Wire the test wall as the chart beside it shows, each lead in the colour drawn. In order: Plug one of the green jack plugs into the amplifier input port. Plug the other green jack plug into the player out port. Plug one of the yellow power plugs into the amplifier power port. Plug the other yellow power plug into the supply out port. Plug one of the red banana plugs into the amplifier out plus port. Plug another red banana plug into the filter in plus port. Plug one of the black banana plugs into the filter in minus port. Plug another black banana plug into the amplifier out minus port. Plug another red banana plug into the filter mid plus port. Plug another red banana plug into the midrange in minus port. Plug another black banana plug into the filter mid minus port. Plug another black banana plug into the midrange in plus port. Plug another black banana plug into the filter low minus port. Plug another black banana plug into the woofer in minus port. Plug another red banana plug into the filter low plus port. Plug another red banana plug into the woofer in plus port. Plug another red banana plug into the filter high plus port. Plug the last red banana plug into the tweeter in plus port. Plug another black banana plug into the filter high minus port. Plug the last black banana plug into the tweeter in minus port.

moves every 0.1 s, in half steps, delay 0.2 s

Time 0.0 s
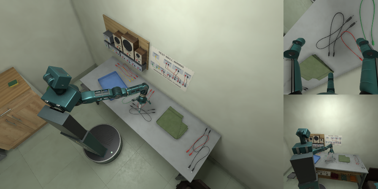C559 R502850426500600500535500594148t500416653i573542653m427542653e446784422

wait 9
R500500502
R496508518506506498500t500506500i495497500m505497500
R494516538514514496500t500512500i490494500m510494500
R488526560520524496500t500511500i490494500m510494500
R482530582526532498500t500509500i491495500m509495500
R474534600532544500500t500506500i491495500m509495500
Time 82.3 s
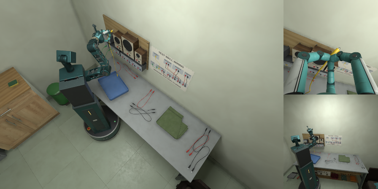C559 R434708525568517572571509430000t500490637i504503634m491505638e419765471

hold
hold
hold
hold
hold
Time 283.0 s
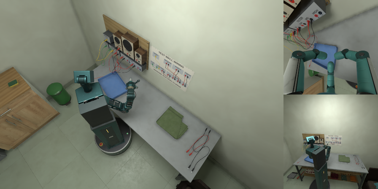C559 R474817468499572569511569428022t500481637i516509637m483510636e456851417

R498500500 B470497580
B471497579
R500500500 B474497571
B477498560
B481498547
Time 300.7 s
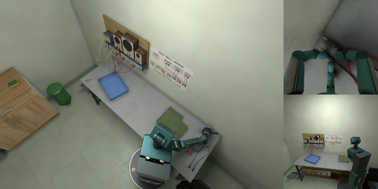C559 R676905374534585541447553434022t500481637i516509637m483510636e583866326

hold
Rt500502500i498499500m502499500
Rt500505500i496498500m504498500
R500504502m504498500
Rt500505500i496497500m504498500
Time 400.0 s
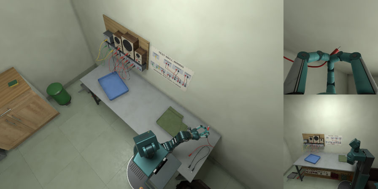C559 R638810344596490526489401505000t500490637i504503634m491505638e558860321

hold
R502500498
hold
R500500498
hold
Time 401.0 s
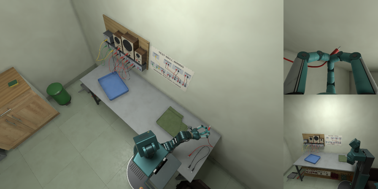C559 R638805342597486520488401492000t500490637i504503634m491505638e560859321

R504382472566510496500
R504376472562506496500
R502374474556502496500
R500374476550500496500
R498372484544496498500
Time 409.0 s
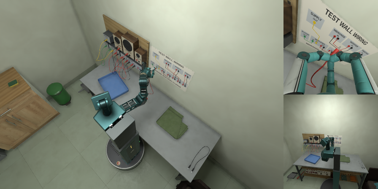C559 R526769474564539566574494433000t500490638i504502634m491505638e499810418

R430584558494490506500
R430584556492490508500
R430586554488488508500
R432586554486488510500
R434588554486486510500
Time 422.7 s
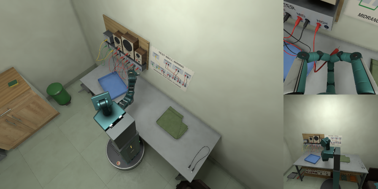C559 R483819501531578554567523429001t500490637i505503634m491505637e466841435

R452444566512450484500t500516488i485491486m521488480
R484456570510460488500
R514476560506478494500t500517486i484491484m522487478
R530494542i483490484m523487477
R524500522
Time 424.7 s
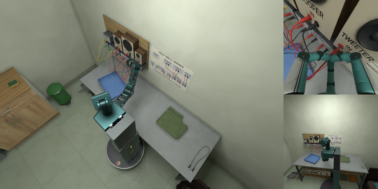C559 R480805531514569571592517465000t500490637i505503634m491505638e467817445

hold
Rt500517486i484491484m522487478
Rt500518484i482490482m524486475
Rt500520483i480489480m526485473
R506502508
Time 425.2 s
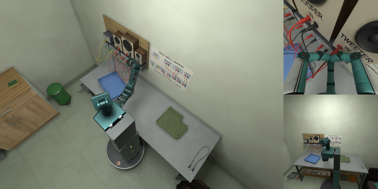C559 R480804531514569571592517465000t500490637i505503634m491505638e467816445

R512502512
R516500516m526485472
R516502516
R516502516
R518502516
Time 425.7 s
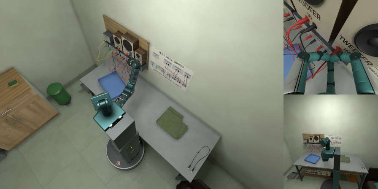C559 R481804533514569571592517465000t500490637i505503634m491505638e468815445

R518504516
hold
hold
R506502506
R502502502
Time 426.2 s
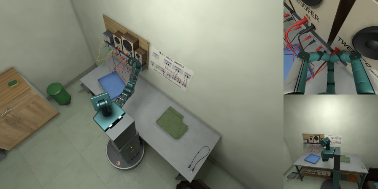C559 R482804534514569571592517466000t500490637i505503634m491505638e468813445

R498502498
R496502496
hold
hold
hold
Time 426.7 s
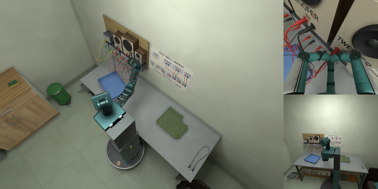C559 R482805533514569571592517465000t500490638i505503634m492505638e468815445

hold
R498500498m525485473
R500498498t500513488i488493487m518490481
R500496496t500500496i502501498m503498493
R498494494t500492499i511506502m493504498
R496486486t500490500i511507503m491505499
R492474474t500491501m491505500
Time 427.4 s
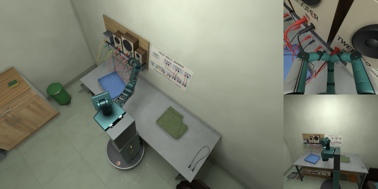C559 R482804533514569571592517465002t500489636i506503633m491505637e468814445

R490458456t500497500m496502500
R492452442498506500500m499500500
R510472432494526498500
R526504430490548494500
R536530434488560496500
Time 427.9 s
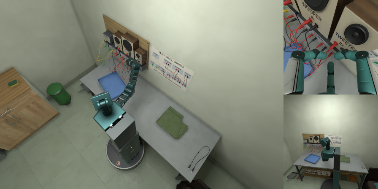C559 R481796523517569570591517462022t500481636i516509637m483510636e469814444

R540542438490566498500
R546550434492568498500
R550556426492568498500
R552560420492568498500
R552560416490568496500
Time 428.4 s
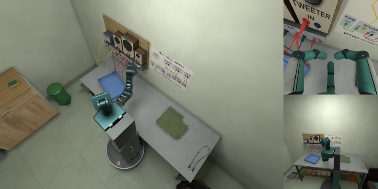C559 R492805504551573545557510418021t500481636i516509637m483510636e464825444

R550558414488566496500
R548556414486566498500
R546556410486568500500
R544554406484568498500
R542552404484566498500
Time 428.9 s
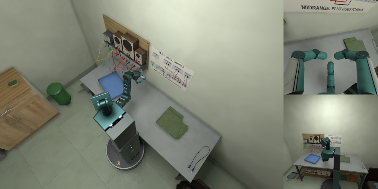C559 R506820481567575502501501400022t500481636i516509637m483510636e459838441

R542552404484566498500
R542552402482566498500
R540550404482566496500
R536546410484560494500
R530540420486552494500
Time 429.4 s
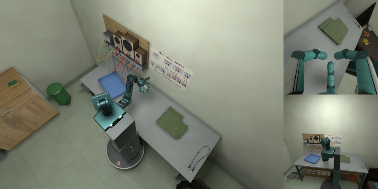C559 R517834454554571454445489417022t500481636i516509637m483510636e460846435

R522530436490542496500
R516522454492530498500
R508512476496516498500
hold
R500500500
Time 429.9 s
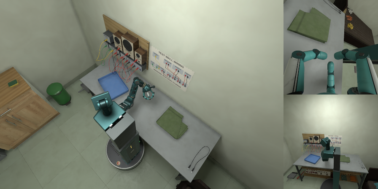C559 R523842436533564431417485446022t500481636i516509637m483510636e465851429

hold
hold
B494500497
B485500492
B473500485
B463501479
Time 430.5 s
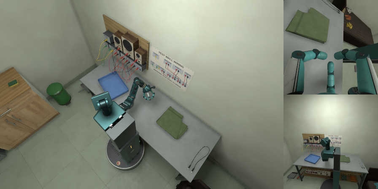C559 R523842436533564430417485447022t500481636i516509637m483510636e465851428

B453501474
B445501471
R502500496 B439502468
B435502464
B432502464
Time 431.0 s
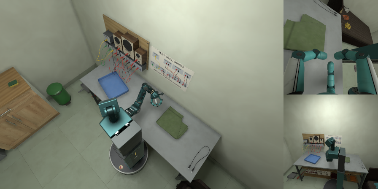C559 R544842414528564428413485453022t500481636i516509637m483510636e485851411

B432502464
B433502464
B437502466
B442502469
B449502473
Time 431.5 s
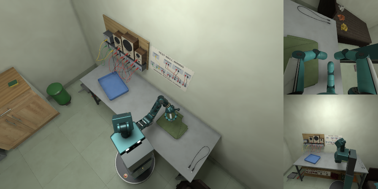C559 R575842373517564425407485466022t500481636i516509637m483510636e516851378

B457501478
B467501484
R496498506498500500500 B478501489
B489500495
B499500495
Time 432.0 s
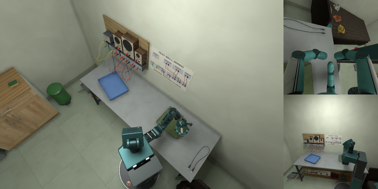C559 R593842341510564424404485475022t500481636i516509637m483510636e535851352

B506500487
B512500473
B517500460
R502502498 B522499449
B525499439
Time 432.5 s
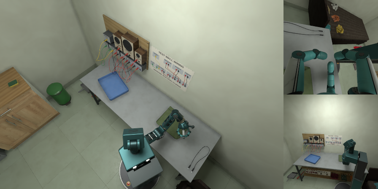C559 R595842337507563423403485479022t500481636i516509637m483510636e538851350

R500500500 B529498432
B532498426
B533498423
B533498421
B534498420
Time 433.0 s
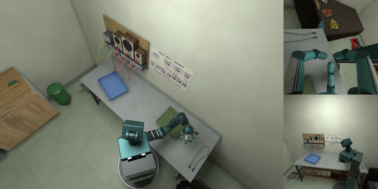C559 R598842326489564423401485501022t500481636i516509637m483510636e546851352

R500500498 B533498422
B531498427
B528498433
B525498442
R500500500 B520499453
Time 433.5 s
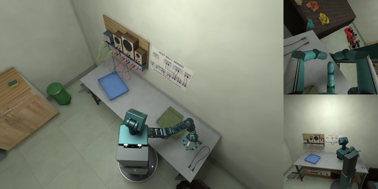C559 R599842311469563429405485529022t500481636i516509637m483510636e555851351

B515499465
B510499477
R500500500 B505499489
hold
hold
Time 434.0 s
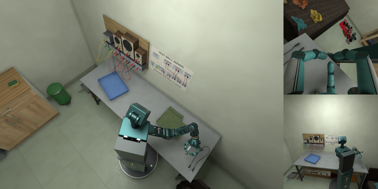C559 R597842303457563435411485543022t500481636i516509637m483510636e561851349

hold
hold
R510516500504498500500 B500500500
R522534496508494502500
R538554490514492502500
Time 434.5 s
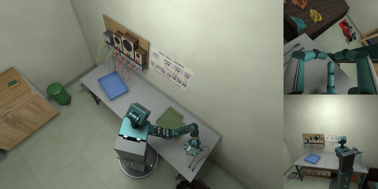C559 R597842303457563436411485544022t500481636i516509637m483510636e561851349

R552572486518488502500
R562588482524484500500
R568600482528482498500
R570606480528482498500
R564606478528484498500
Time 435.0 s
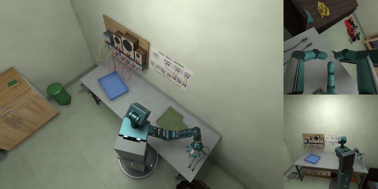C559 R608858301461571441408478533022t500481636i516509637m483510636e560851345

R550602476526486496500
R534592476522488494500
R512572476512492496500
R494552478504496496500
R492528486
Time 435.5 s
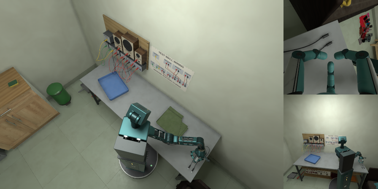C559 R623885295468583455405472516022t500481636i516509637m483510636e562848337

hold
hold
hold
R496512494502498500500
R492524488
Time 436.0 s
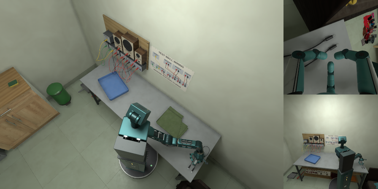C559 R622892292470585456405474514022t500481636i516509637m483510636e559851335

R490532484500498500500
R490534482500496500500
R490534482
R490530484
R492526488
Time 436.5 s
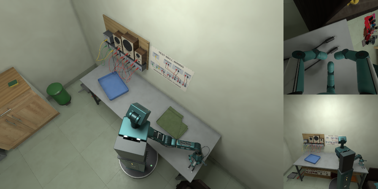C559 R621899289471585456404473512022t500481636i516509637m483510636e557853333

R494520490
R496512492
R496508496
hold
hold
